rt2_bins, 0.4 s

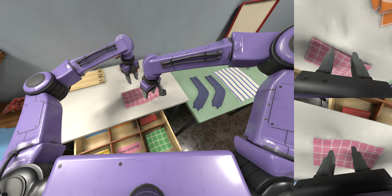R 434 -23 188, 6 5 -100, -66 75 0, 43. L 542 73 189, -8 -6 -100, 66 -75 -1, 43. Base. Camera 119 -2 648, 53 -2 -85, -3 -100 0

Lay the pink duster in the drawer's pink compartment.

0 119 140 128 131 125 79 137 123 112 128 126 130 79 131 128 128 128
